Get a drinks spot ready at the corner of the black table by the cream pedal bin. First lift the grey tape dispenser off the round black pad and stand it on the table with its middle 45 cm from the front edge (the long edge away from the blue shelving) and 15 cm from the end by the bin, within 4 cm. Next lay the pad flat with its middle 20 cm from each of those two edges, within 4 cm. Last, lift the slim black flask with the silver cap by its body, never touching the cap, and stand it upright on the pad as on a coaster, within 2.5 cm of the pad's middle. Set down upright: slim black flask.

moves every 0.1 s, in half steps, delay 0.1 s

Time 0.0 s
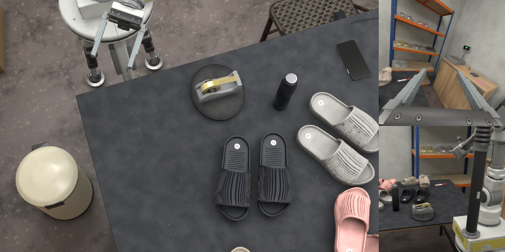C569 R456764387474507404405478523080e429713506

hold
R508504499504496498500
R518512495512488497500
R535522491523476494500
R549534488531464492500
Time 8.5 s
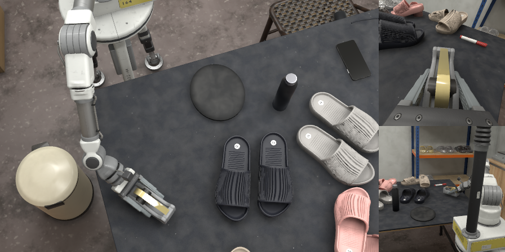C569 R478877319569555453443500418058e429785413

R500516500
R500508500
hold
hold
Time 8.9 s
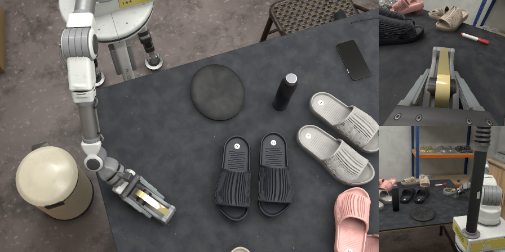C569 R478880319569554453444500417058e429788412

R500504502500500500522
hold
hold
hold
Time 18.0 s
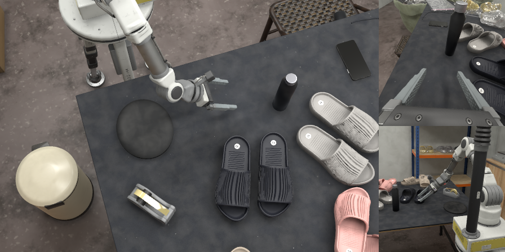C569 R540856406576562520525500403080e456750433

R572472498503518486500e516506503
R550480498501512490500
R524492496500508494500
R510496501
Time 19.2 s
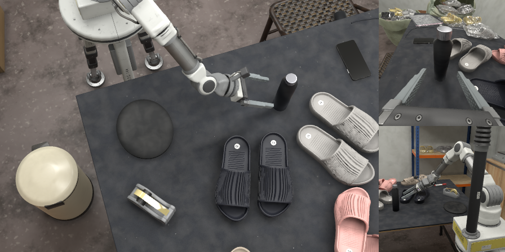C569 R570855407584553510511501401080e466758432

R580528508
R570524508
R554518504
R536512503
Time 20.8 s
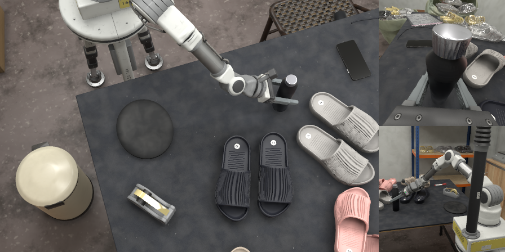C569 R590862409585552509511500401051e480771433

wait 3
R498482498
R496464498
R478440496500502500500
R456434492500504500500
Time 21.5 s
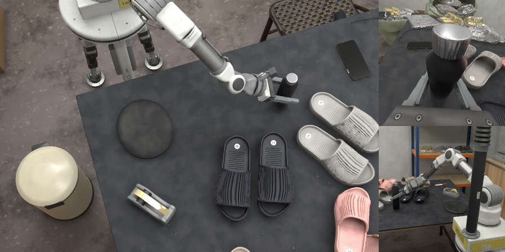C569 R589857409585552509511500401051e479768434

R427448484500506500500
R407476480500506500500e440448497
R395494477502508500500e438458493
R395500479502508500500e440464493
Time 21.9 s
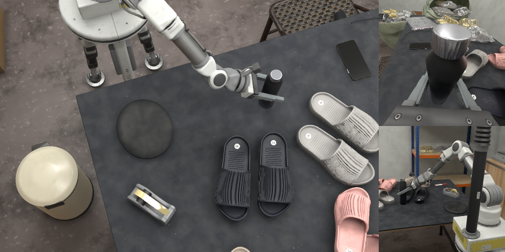C569 R573848406585552505506500400051e469756435

R393502479500508500500
R393502477500508500500
R393500477500508500500
R393502477500508500500
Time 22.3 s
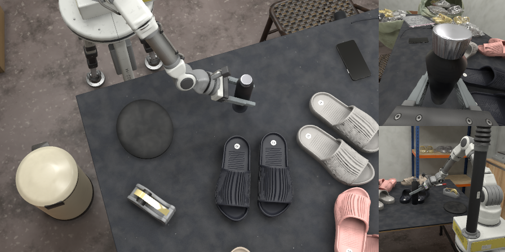C569 R551849401585552499499500400051e457749434

R395502479500508500500
R395502479500508500500
R395500479500508502500
R395500479502508502500
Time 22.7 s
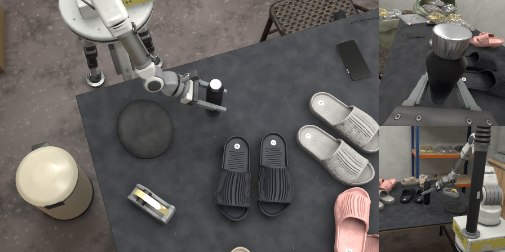C569 R529849397585552494493499400051e445744435

R393502477502508500500
R393502477500508500500
R395502477500508500500
R395500479500508500500
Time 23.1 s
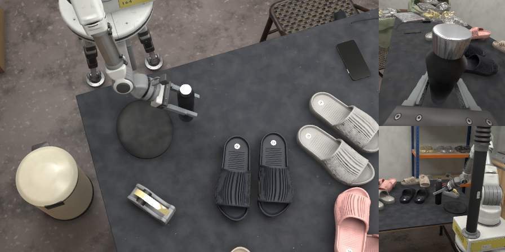C569 R507849393584552489487500401051e435742436

R393500479500508500500
R395502479500508500500
R401504480500508500500
R409508481500506500500
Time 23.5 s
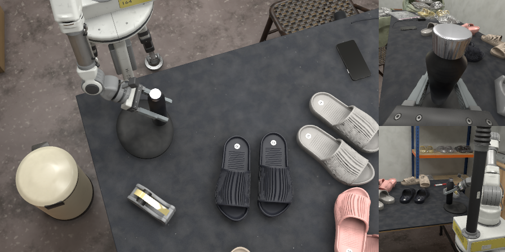C569 R485850388584552484481500402051e425740437

R433514487500504500500
R461518491
R482512495500502502500
hold
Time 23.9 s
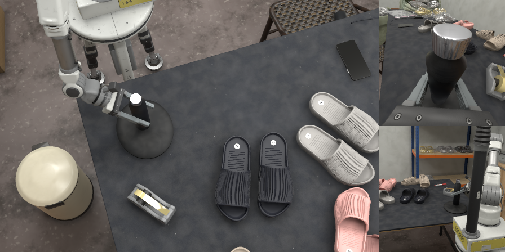C569 R474852386583552482479500402051e418743436

hold
hold
R500508502
R500516502
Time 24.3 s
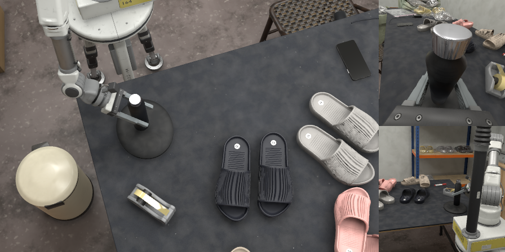C569 R473853386583553481478500402050e418743436

R500520500
R500516500
R500510500
hold
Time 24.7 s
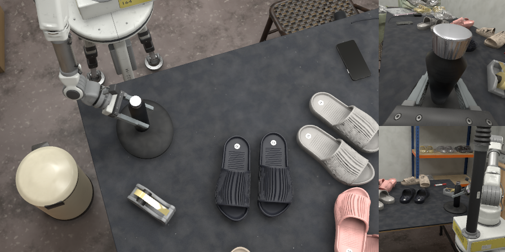C569 R473856386583553481478500402050e418745433

hold
hold
R500502500500500500530
hold
hold
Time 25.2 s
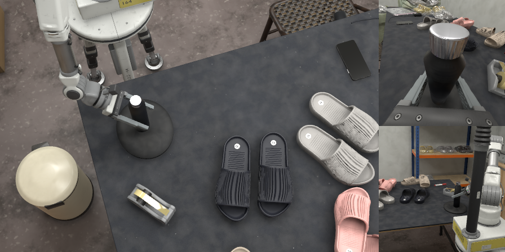C569 R473857386583553481478500402066e418746433

hold
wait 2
R494496502
R484490503
R465480507
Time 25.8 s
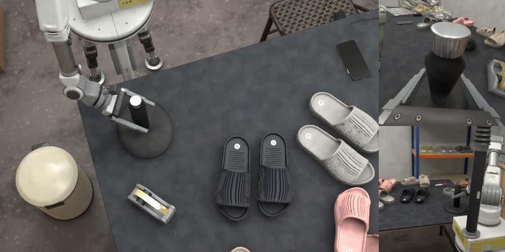C569 R473857386583553481478500402080e418745433

R447472512
R431464514
R422460516
R424460516
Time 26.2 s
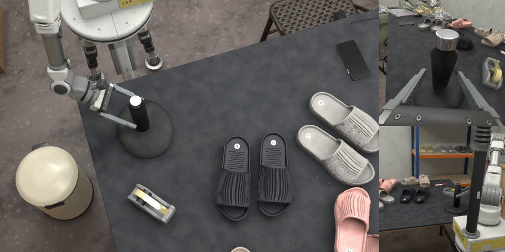C569 R462851388583553481478500402080e414741438

R428462516
R443470513
R459478509
R476488504
